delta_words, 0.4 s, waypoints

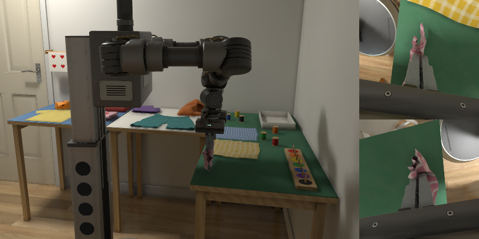R 123 452 1281, 0 100 0, -98 0 18, 2. L 155 452 1449, 0 100 0, 98 0 -18, 2. Base. Camera 1332, 0 25 97, 100 -1 0

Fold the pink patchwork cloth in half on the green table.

R right 24 down 17 near 4 open 2 L right 24 down 18 near 4 tipaway 0 close 2 B500500500
